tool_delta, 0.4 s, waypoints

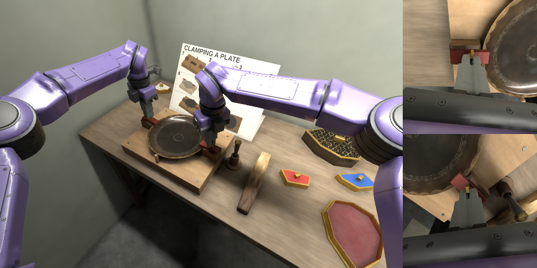R 29 431 389, 0 100 0, 89 0 45, 3. L -197 429 526, 0 100 1, 76 1 -65, 3. Base. Head 3 46. Camera 552, 0 72 70, 100 0 0

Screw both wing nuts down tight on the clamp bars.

R503501500500500618497 L502501500499500618497 B500500500
